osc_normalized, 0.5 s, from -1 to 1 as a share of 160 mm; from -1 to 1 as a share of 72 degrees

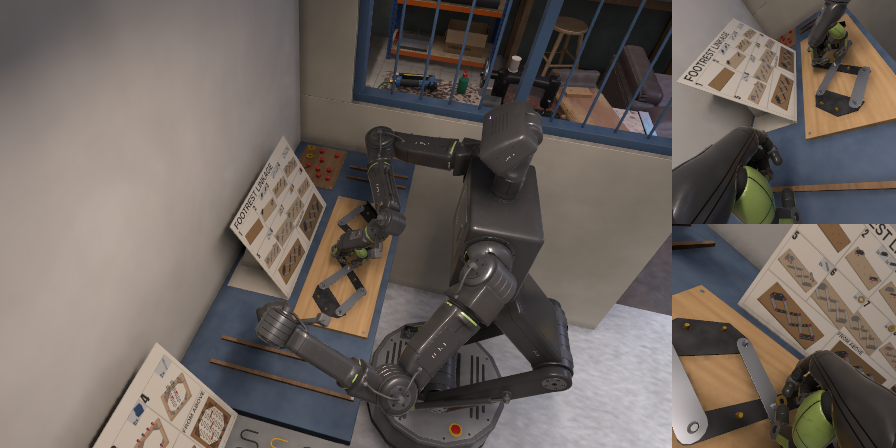R 382 16 839, 0 0 -100, 100 -4 0, 3, tips 17 33 107, 18 58 108, 7 44 65, -10 43 58, -22 41 52. L 490 340 920, 0 0 -100, -38 93 0, 18, tips 17 -24 106, 17 -70 108, 6 -43 74, -10 -40 66, -21 -39 60. Base. Camera 270 936 1950, 12 -69 -71, -98 -21 4

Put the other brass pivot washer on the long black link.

[0.001, -0.003, -0.046, -0.007, -0.003, 0.000, 1.00, 0.000, 0.000, 0.000, 0.000, 0.000, 0.000, 0.000, 0.000, 0.000, 0.000, 0.000, 0.000, 0.000, 0.000, 0.000, 0.000, 0.000, 0.000, 0.000, 0.000, 0.000, 0.63, 0.000, 0.000, 0.000, 0.000, 0.000, 0.000, 0.000, 0.000, 0.000, 0.000, 0.000, 0.000, 0.000, 0.000, 0.000, 0.000, 0.000, 0.000]
